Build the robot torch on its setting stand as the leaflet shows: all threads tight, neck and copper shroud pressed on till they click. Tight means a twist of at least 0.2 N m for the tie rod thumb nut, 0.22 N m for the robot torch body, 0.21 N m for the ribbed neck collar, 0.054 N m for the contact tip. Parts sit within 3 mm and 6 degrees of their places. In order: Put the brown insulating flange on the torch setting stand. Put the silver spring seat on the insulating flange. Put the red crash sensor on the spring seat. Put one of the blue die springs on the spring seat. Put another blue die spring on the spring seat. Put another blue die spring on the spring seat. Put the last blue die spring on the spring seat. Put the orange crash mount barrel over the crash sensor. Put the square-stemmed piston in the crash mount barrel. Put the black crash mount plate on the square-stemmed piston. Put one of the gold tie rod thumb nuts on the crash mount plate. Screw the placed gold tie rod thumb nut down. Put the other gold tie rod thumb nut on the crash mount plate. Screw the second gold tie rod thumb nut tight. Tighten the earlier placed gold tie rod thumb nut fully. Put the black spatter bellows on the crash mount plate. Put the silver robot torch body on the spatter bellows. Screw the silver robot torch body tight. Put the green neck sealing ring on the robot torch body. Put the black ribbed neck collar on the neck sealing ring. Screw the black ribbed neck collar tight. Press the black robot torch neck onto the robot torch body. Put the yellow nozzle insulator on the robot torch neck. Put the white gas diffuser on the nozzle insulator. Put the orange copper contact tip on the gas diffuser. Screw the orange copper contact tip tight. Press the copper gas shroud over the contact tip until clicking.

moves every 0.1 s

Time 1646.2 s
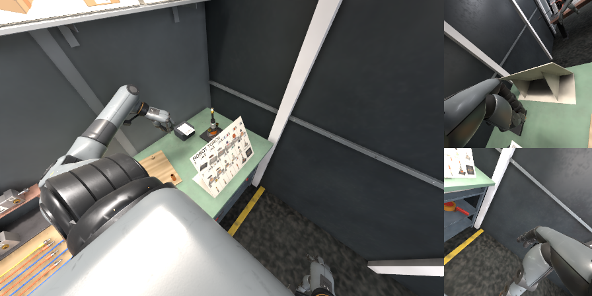C551 R577677243500600500564500576096t517487622i529606623m506607625r482607621e522602152 L431634387510599512401511493000t517462624i524449625m506444625r486457556e404587296 E540552

B545500500
B552500500
B558500500
B562500501
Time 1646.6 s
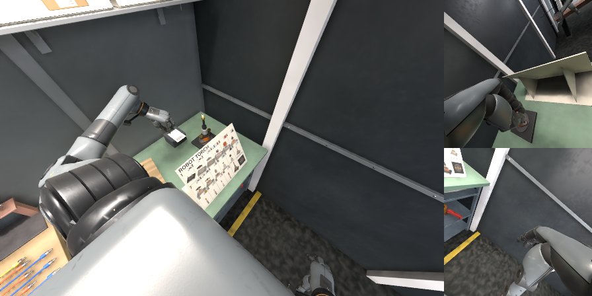C551 R576678242500600500564500576096t517487622i529606623m506607625r482607621e520602150 L431635386510599511401510493000t517462624i524449625m506444625r486457556e402587295 E540552

B565500501
B566500501
B566500500
B563500500
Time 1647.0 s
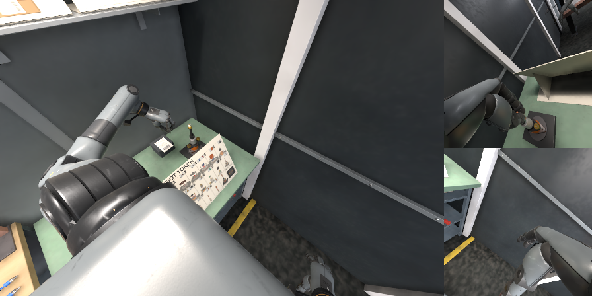C551 R576678242500600500564500576096t517487622i529606623m506607625r482607621e520602150 L431635386509599511401510493000t517462624i524449625m506444625r486457556e402587294 E540552

B559500500
B553500500
B545500500
B536500501
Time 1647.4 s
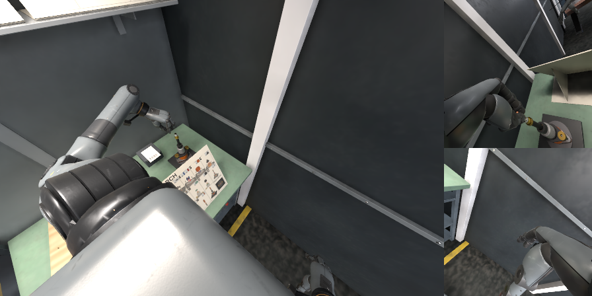C551 R576678242500600500564501576096t517487622i529606623m506607625r482607621e520602149 L431635386509599511401510493000t517462624i524449625m506444625r486457556e401587294 E540552

B527500501
B516500500
hold
hold
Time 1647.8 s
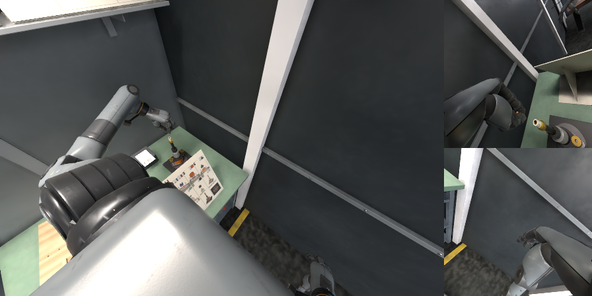C551 R576678242499600500564501577096t517487622i529606623m506607625r482607621e520602149 L431635386509599511401510493000t517462624i524449625m506444625r486457556e401587294 E540552

hold
Lt501491497m500507496
hold
hold
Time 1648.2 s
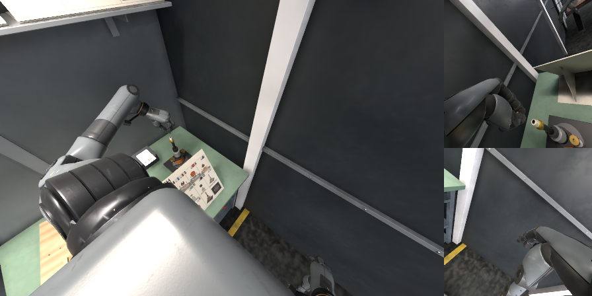C551 R576678242500600500564500576096t517487622i529606623m506607625r482607621e521602151 L431635386510599511401510493000t517462624i524449625m506444624r486457556e402587295 E540552

hold
hold
hold
hold
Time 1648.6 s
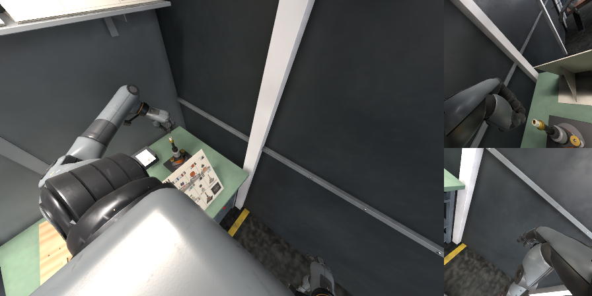C551 R576678242500600500564500576096t517487622i529606623m506607625r482607621e521602150 L431635386510599511401510493000t517463624i524449625m506445624r486457556e402587295 E540552

L499504498
L497508497500499500500
L498509497
L499507498
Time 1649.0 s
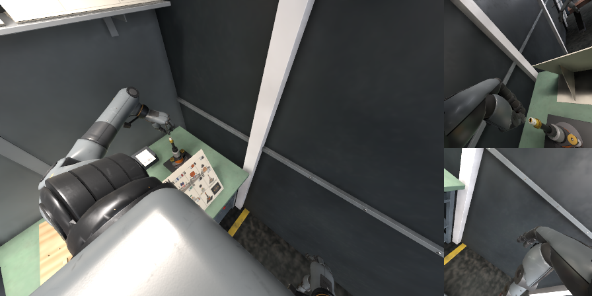C551 R576678242500600500564500576096t517487622i529606623m506607625r482607621e520602150 L430637385510599511401510492000t517463624i524449625m506445624r486457556e402588293 E540552

L499504499
hold
hold
hold
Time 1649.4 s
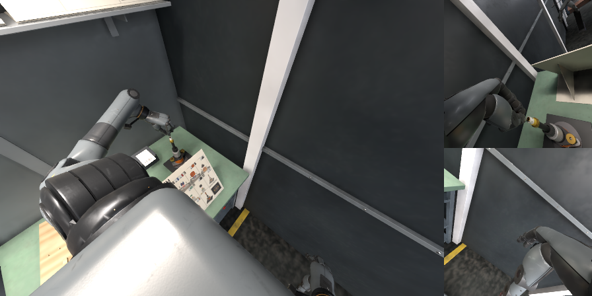C551 R576678242500600500564500576096t517487622i529606623m506607625r482607621e520602150 L430639385510599511401510492000t517463624i524449625m506445624r486457556e402588293 E540552

hold
hold
L501501499499500502500
L502502498497500503500
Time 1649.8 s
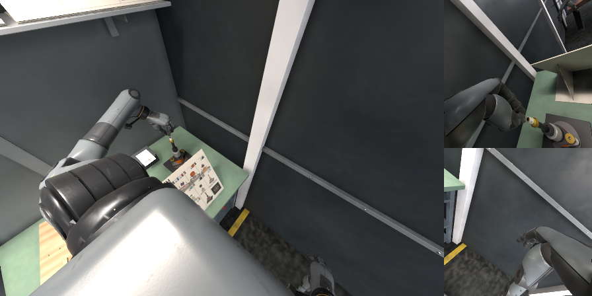C551 R576678242500600500564500576096t517487622i529606623m506607625r482607621e520602150 L430639385508599510401509492000t517463624i524449625m506445624r486457556e402588294 E540552

L502502498497500503500
L502502498498500503500
L502501499498500503500
L501501499
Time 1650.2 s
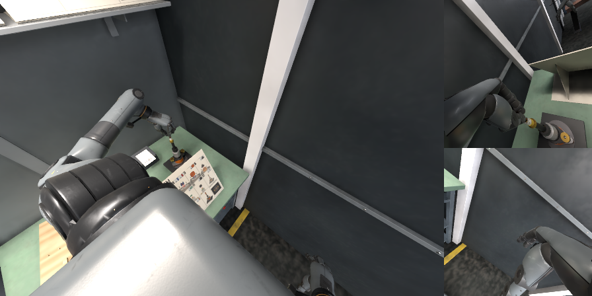C551 R576678242500600500564500576096t517487622i529606623m506607625r482607621e520602150 L431639384504600507400504492000t517463624i524449625m506445624r486457556e402587294 E540552

hold
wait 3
L499500500
hold
L499501501
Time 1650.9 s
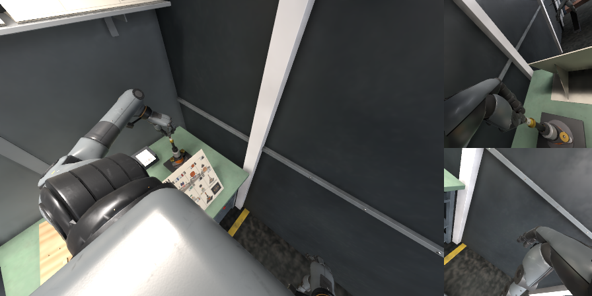C551 R576678242500600500564500576096t517487622i529606623m506607625r482607621e520602150 L430640384504600506400504492000t517463624i524449625m506445624r486457556e402587294 E540552

hold
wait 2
L500500500
hold
L499500501
